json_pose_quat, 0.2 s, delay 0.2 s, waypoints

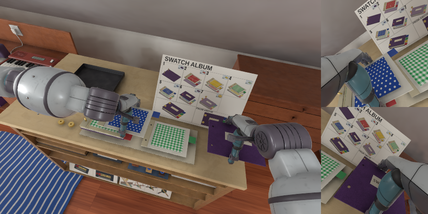R 758 -478 132, -1 0 -100, 99 15 -1, 119, tips 23 -25 145, 30 140 147, 6 136 151. L 704 -68 100, 1 1 -100, -99 -14 -1, 119, tips 21 20 147, 30 -139 147, 6 -140 149. Base. Camera 369 -301 672, 61 19 -77, 37 -92 7
{"right": {"position": [0.758, -0.478, 0.132], "rotation": [0.002, -0.651, -0.759, 0.003], "gripper": 0.119, "thumb": [0.023, -0.025, 0.145], "index": [0.030, 0.140, 0.147], "middle": [0.006, 0.136, 0.151]}, "left": {"position": [0.704, -0.068, 0.100], "rotation": [0.005, -0.755, 0.656, 0.001], "gripper": 0.119, "thumb": [0.021, 0.020, 0.147], "index": [0.030, -0.139, 0.147], "middle": [0.006, -0.140, 0.149]}, "base": [0.000, 0.000, 0.000]}

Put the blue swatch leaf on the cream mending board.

{"right": {"position": [0.757, -0.478, 0.132], "rotation": [0.000, -0.655, -0.756, 0.007], "thumb": [0.021, -0.020, 0.146], "index": [0.029, 0.128, 0.151], "middle": [0.006, 0.130, 0.152]}, "left": {"position": [0.715, -0.136, 0.096], "rotation": [0.010, -0.754, 0.656, -0.005], "thumb": [0.021, 0.010, 0.150], "index": [0.030, -0.132, 0.150], "middle": [0.006, -0.135, 0.150]}}
